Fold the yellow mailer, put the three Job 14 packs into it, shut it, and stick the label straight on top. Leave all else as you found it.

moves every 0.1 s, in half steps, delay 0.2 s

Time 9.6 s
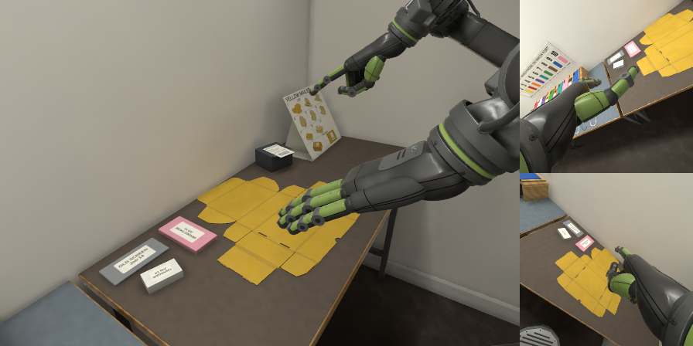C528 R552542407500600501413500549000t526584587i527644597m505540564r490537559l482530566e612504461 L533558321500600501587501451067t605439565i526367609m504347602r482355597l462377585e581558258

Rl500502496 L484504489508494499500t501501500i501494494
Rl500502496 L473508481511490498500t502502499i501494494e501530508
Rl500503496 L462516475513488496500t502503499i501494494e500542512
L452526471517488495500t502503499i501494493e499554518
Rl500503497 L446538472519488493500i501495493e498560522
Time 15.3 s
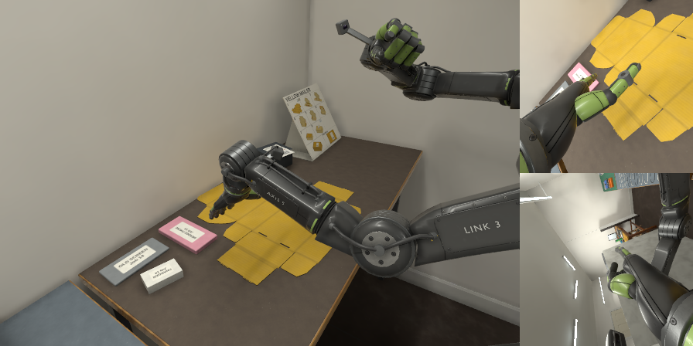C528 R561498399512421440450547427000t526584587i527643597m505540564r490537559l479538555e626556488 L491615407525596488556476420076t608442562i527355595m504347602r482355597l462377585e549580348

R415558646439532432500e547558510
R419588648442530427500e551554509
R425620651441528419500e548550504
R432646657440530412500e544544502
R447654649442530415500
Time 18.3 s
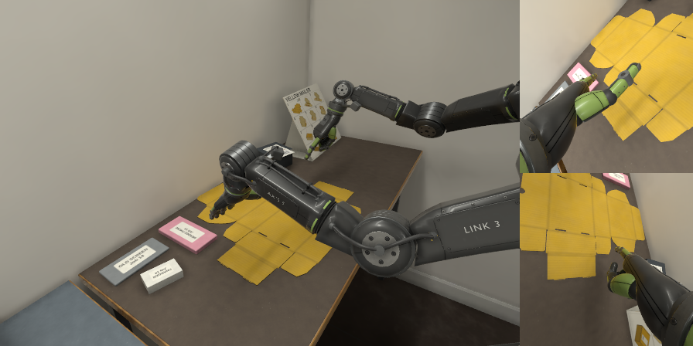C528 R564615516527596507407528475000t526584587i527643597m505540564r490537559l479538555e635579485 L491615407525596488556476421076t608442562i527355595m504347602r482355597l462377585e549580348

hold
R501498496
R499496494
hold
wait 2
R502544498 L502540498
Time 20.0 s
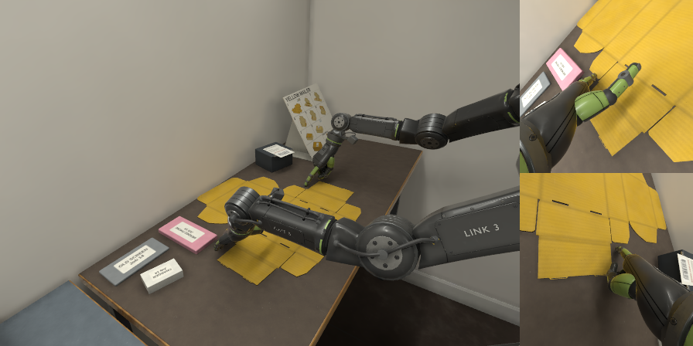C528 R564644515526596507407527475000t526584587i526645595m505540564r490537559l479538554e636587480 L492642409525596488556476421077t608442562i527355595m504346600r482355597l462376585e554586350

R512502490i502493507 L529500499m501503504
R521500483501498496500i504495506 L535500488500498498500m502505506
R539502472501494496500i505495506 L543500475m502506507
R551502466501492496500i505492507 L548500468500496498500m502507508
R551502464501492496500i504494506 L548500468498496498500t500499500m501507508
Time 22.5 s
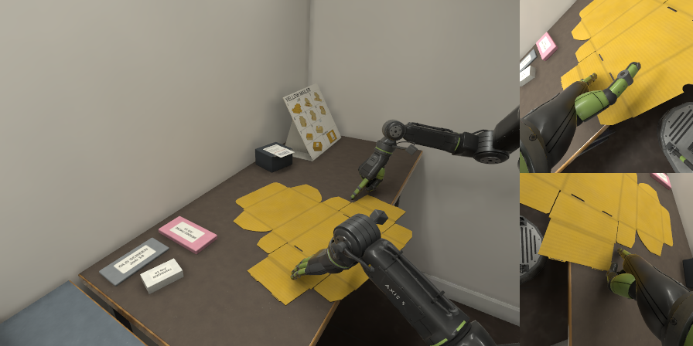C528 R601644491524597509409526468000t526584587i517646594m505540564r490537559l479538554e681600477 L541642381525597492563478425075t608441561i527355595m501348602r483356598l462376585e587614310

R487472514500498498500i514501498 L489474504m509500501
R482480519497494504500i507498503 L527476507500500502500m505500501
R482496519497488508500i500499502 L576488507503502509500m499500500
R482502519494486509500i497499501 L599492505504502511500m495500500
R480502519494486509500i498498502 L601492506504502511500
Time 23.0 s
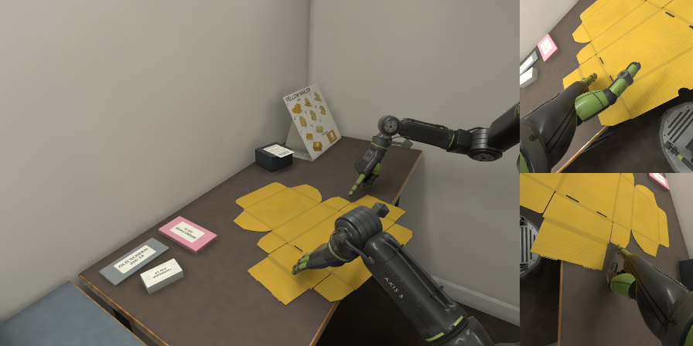C528 R597641495523597509410524463000t526584587i529647593m505540564r490537559l479538554e677599479 L546638383522597491563479425076t608441561i527355595m509347603r482356598l462376585e589615310

R478504519496486510500i499497503 L598498507503502509500
R476506518496484510500 L596502509503502509500
R475506518494484509500 L595506513505500509500
R477504516494486509500 L595510515505500509500
R479504515494486509500 L597514517505502509500
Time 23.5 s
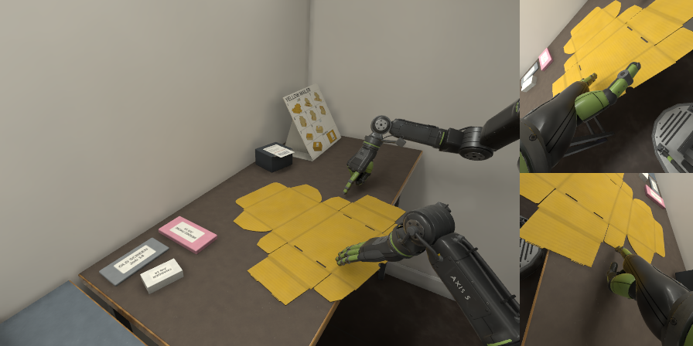C528 R590643501513599506415515449000t526584587i527644596m505540564r490537559l479538554e670598480 L573639385512599494564488424076t608441561i527355595m505347602r482356598l462376585e608618304

R477504516496486510500 L597516517504502511500
R475504516496486510500 L596516519502502511500
R475504516494484509500 L586516517503502509500
R475504516494484509500 L551510509503500505500
R475504514496486510500 L518502501
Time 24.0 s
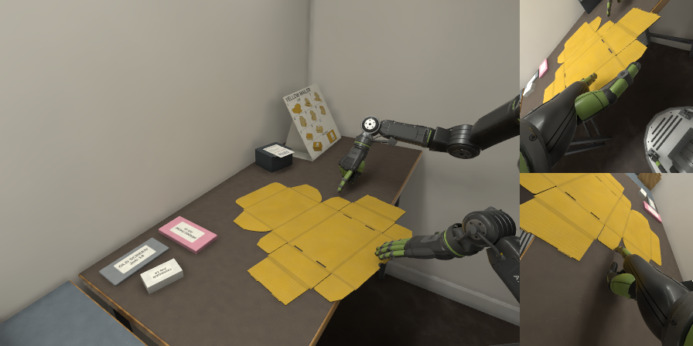C528 R583645506504600502422505437000t526584587i527644596m505540564r490537559l479538554e660596482 L598643391503600497564496423076t608441561i527355595m505347602r482356598l462376585e628617302

R484502507
R496498501500498502500
hold
hold
hold
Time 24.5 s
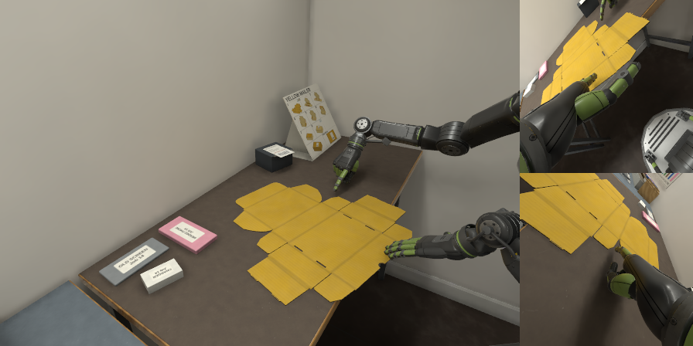C528 R580646508500600500427500432000t526584587i527644596m505540564r490537559l479538554e654594482 L600644391502600497564497424076t608441561i527355595m505347602r482356598l462376585e630617302

hold
L497500495
L495502495
hold
hold
R502498498500502498500 L494496497
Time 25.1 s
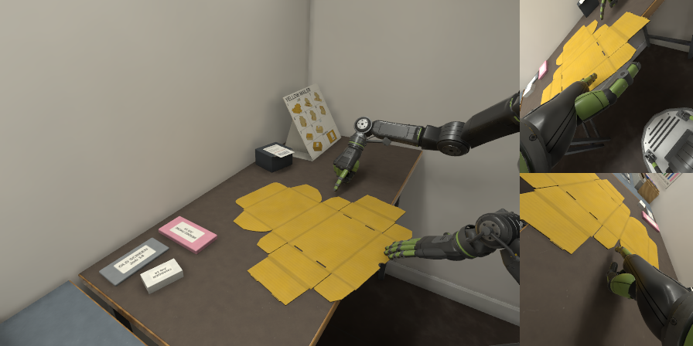C528 R580646508500600500426500432000t526584587i527644596m505540564r490537559l479538554e654594482 L600644391502600497564497423076t608441561i527355595m505347602r482356598l462376585e629617301

R512494490503510496500 L458492497498504498500
R522492481503518492500 L418486496497508495500
R526492478503520492500 L399482494495508493500
R527490476503520492500 L397482496495508491500
R527490474504522490500 L397482496497508493500
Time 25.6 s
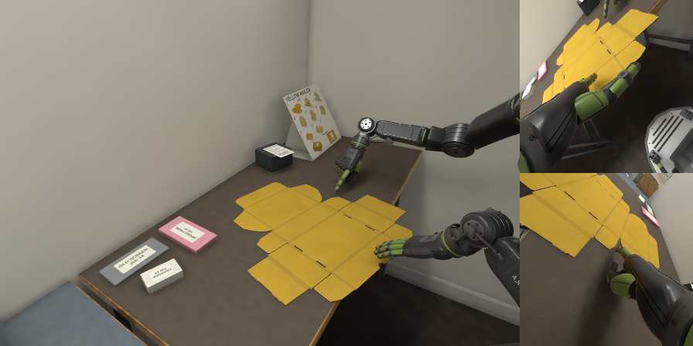C528 R583645506504600502421504439000t526584587i527644596m505540564r490537559l479538554e662597481 L588642391505600496561494421076t608441561i527355595m505347602r482356598l462376585e616619305

R527490474504522490500 L399482496497506493500
R527490474504522490500 L399482496497506493500
R525490476503522492500 L399484496497508493500
R523490474503520492500 L399486496497508493500
R523490474504520490500 L397490498497506493500
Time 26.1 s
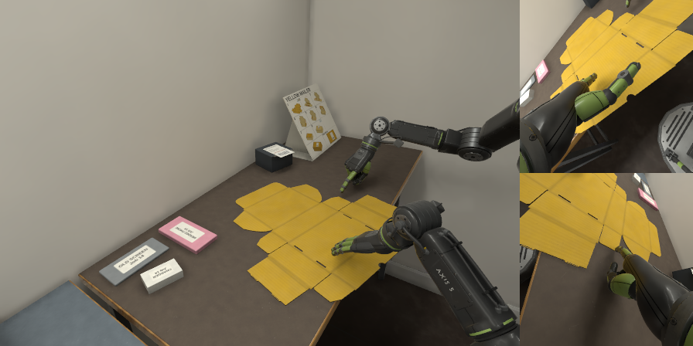C528 R591643499512599503410513457000t526584587i527644596m505540564r490537559l479538554e673599479 L560637390512599492555487417076t608441561i527355595m504347602r482356598l462376585e593617311

R521490473504522490500 L398494500497506493500
R521490473504522490500 L398498504497508493500
R521490471504520490500 L398502504497508495500
R521490471504520490500 L397504506497506495500
R519490473505522493500e512510488 L399506507497506493500
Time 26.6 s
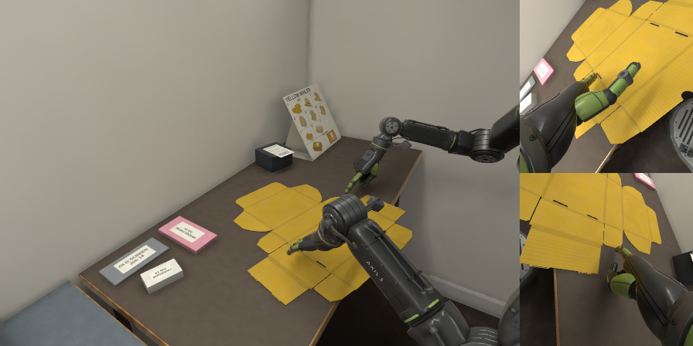C528 R597641492521598504405521477000t526584587i527644596m505540564r490537559l479538554e680600477 L532636391519597488546480414076t608441561i527355595m504347602r482356598l462376585e573609319

R517492475503520492500e508512487 L408508506497506495500
R511506482501512494500 L443516502498504498500
R505518493 L482524499
R502524498 L502530498
R503524496 L507528495
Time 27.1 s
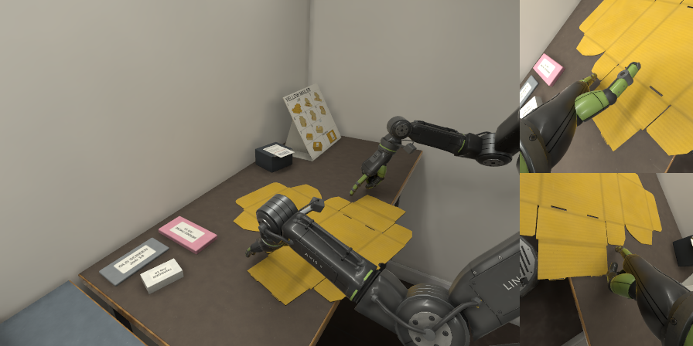C528 R601641487528596502404528492000t526584587i527644596m505540564r490537559l479538554e683602475 L510639393523596484541476412076t608441561i527355595m504347602r482356598l462376585e562601328

R509514485 L514516488
R516508478i500498503 L524510480
R510504488501494496500i502495506 L533506475496496497500m500505506
R504504503501488496500i504494508 L539506474496490497500m500509510
R501504508501484496500i505492509 L543506477496488497500m500512513r500500501
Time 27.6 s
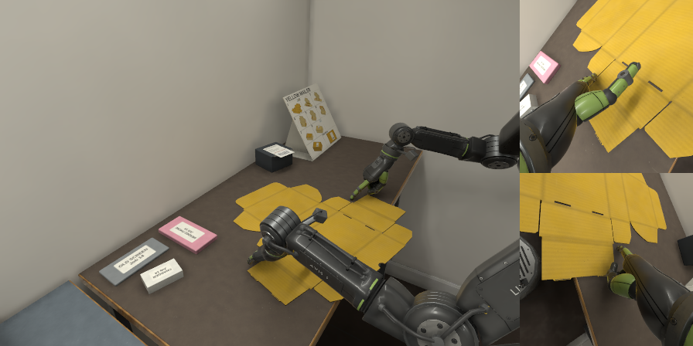C528 R602645484526597502404526492000t526584587i525647592m505540564r490537559l479538554e686603473 L513643390522597486542478412077t608441561i527355595m504343598r482355597l462376585e566604324

R500504510501484496500i506491510 L545504477496488497500m500514514
R500504510501484496500i506488512 L545506475496490497500m500514514r500501502
R502506511501484494500i505487513 L545508475495490495500m501513513
R502506511501484494500i502488512 L545508475495490495500m501511511r500500499
R502506511501484494500i499489510 L545508473495488495500m501510510r500499498
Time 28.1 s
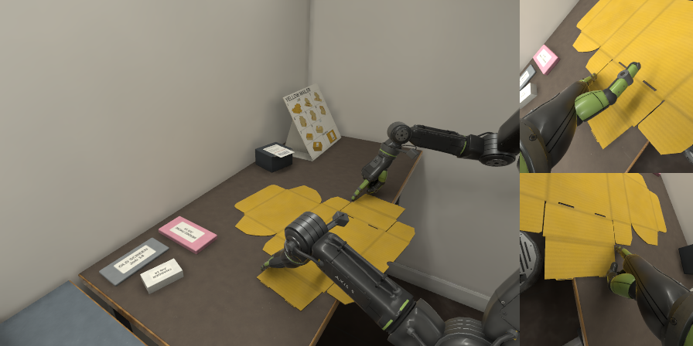C528 R601644488524597506405525479000t526584587i530643597m505540564r490537559l479538554e684601476 L524643385522597490552479417075t608441561i527355595m504348603r482355598l462376585e574609315

R504508511501484492500i496493507 L545508473493488495500m500508507r500498497
R504508511501486492500i493496504 L545508475493490493500m499506505r500496495
R505508507501490492500i491496503 L545508475495490493500m498504504
Ri490496503 L542506479495490495500m498503503r499496494e533512486
R506506503i490496504 L529506487495492495500m498503504r500498497
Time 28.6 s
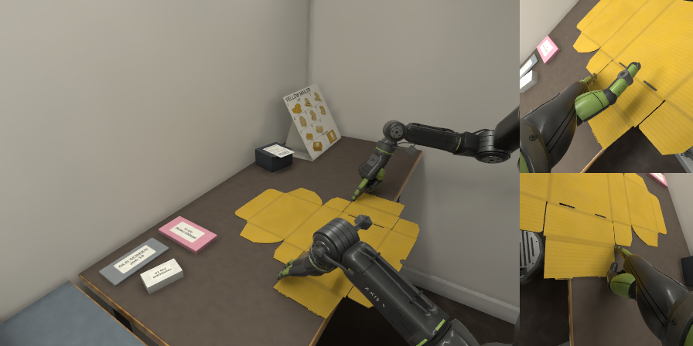C528 R600644490523597508408525468000t526584587i528643597m505540564r490537559l479538554e681600478 L534643380523597492560479422075t608441561i527355595m505348603r483355598l462376585e583612308

Ri493496505
Ri499495506 L505504497m499505506r500497496
Ri504494508 L503504496m500507508r499495493
R502502502i509492509 L501502496m501509510r499495493
R496490510i512491509 L494490499m502511511r499497495
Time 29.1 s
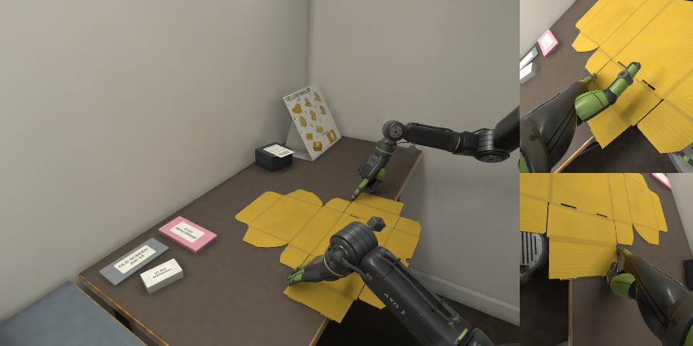C528 R601644491524597509409525467000t526584587i523644596m505540564r490537559l479538554e681600478 L538643378524597492563478425077t608441561i527355595m504345600r482353595l462376585e586614307

R491480515i513497502 L493478503m502511511r500501501
R487486518500494500500i510504494 L531478509498500502500m501507506
R480496519497488506500i500506494 L577484514501502506500m499499498
R480502519497484508500i493506493 L601490514503502509500m499492491
R480502519496484510500i491504496 L599490513504502511500r500498497
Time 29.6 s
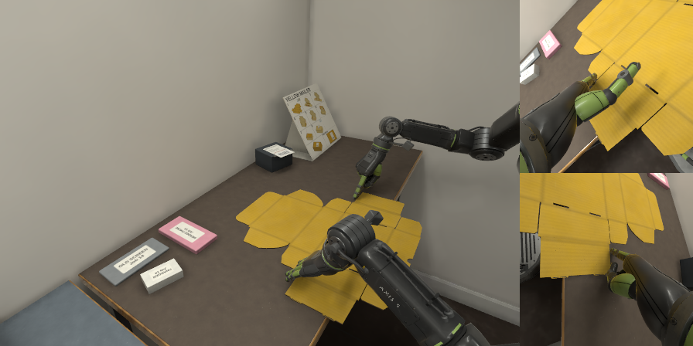C528 R597642495523597509410525465000t526584587i537640600m505540564r490537559l479538554e677598480 L542640380523597491563478425071t608441561i527355595m506356611r482354597l462376585e588614307

R478504519494486509500i493501499 L597494515505502509500
R476504518494486509500 L597500515503502509500
R475504518496486510500 L597506517503502509500m500499500
R476502518496486510500 L597508517505500509500
R479504517494486509500 L598512517505500509500
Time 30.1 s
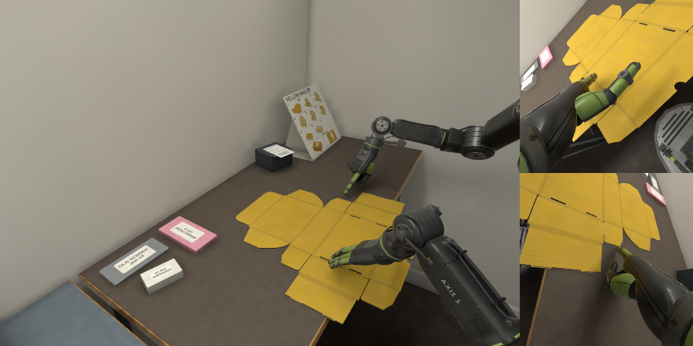C528 R590644501513599506415515450000t526584587i527644596m505540564r490537559l479538554e670598481 L571639385512599494563487424076t608441561i527355595m505347602r482355598l462376585e606618303

R477504516494484509500 L598516517504502511500
R475504516494484509500 L597518517504502511500
R475502516496486510500 L589516516503502509500
R475502514496486510500 L553510509501502504500
R475502514496488510500 L518502503
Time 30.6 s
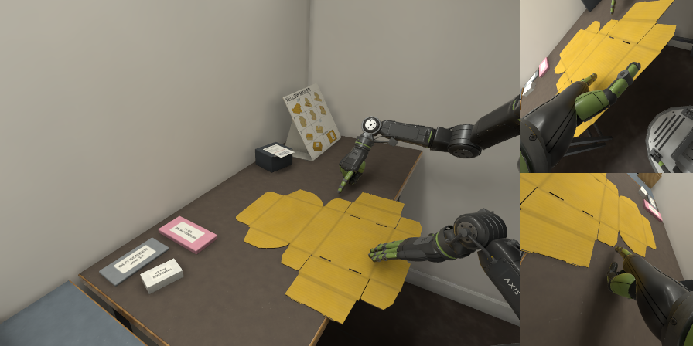C528 R584645505505600503421506439000t526584587i527644597m505540564r490537559l479538554e660596482 L594644390503600497564495423076t608441561i527355595m505347602r482355598l462376585e627617301

R482502509497492506500
hold
hold
hold
L505508497
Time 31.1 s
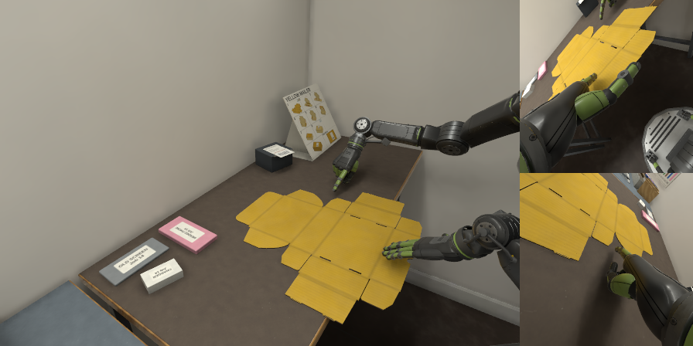C528 R579646508500600500426500433000t526584587i527644597m505540564r490537559l479538554e654594482 L599645391502600497563496423076t608441561i527355595m505347602r482355598l462376585e628617301

L507520497500498500500
L505528497
L502530498
L501532496
R497498495500498502500 L501532496500500500500m499502501
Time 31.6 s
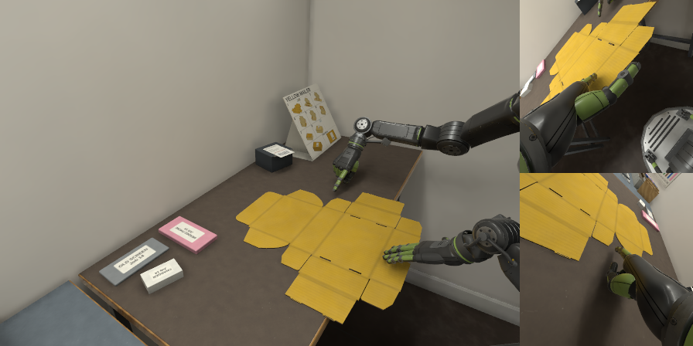C528 R580646508500600500426500433000t526584587i527644597m505540564r490537559l479538554e654594482 L599649391502600497564496423076t608441561i527355595m505346601r482355598l462376585e629616300

R484506485498492510500 L500518498m499503503
R468512472497488520500 Lm499505505
R460516464495488526500 L500500498m499505505
R458514462495488526500 Lm499504505
R457510456498490522500 Lm500503504
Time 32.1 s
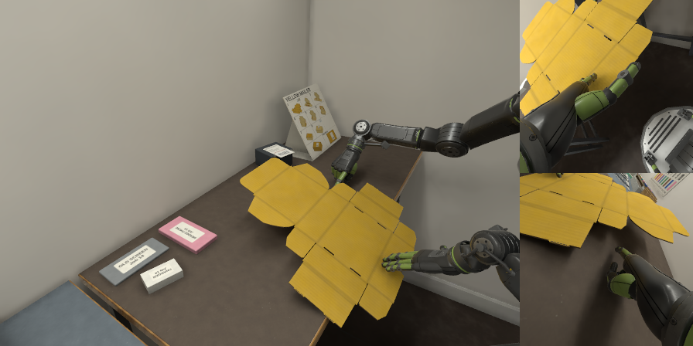C528 R573649503487599497432489428000t526584587i527644597m505540564r490537559l479538554e651596480 L599654391501600498564497423075t608441561i527355595m504348602r482355598l462376585e629616298

R454504449499492518500 Lm500503505
R453502445497494516500 Lm501501502
R456502448497496516500 L500496500500500500500m502499499
R473500467 L496474501506500503500m502497496
R492498488 L491454506511500508500m502494492
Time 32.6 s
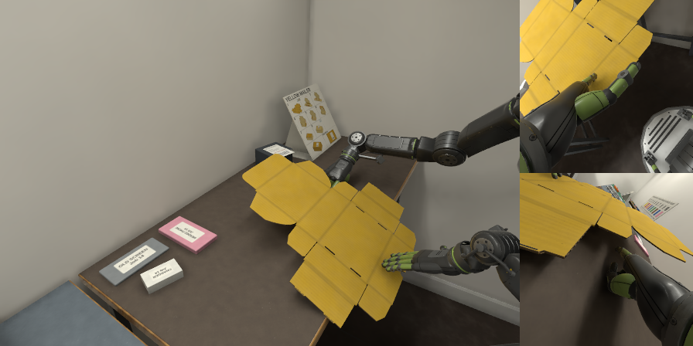C528 R561651491472596493440477423000t526584587i527644597m505540564r490537559l479538554e647601473 L600654391501600498564497423075t608441561i527355595m504349605r482355598l462376585e630616298

L478454521512500510500m500494492
L465466535512500510500m499494492
Ri499500500 L454476545512500510500
L447484549512500510500m499497496
Ri499500499 L442494553512500510500m499498498
